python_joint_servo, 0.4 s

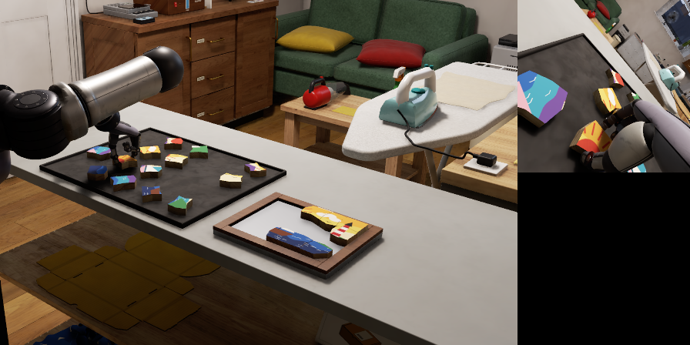R joints 105 31 59 105 -121 -75 113, 530 -84 865, 0 0 -100, 86 -51 0, 21, tips 12 15 104, 13 60 105, 5 36 60, -8 34 53. Torso joints 742. Base. Camera -913 -849 1522, 88 26 -39, 29 -96 3
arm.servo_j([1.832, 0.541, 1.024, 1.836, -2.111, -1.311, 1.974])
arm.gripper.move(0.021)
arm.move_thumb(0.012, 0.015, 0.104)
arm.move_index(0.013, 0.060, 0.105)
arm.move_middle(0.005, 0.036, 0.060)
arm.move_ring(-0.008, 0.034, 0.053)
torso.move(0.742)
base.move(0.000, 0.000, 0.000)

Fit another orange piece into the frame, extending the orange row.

arm.servo_j([1.932, 0.646, 1.025, 1.920, -2.062, -1.324, 1.898])
arm.gripper.move(0.006)
arm.move_thumb(0.013, 0.026, 0.103)
arm.move_index(0.014, 0.048, 0.103)
arm.move_middle(0.005, 0.036, 0.056)
arm.move_ring(-0.008, 0.034, 0.051)
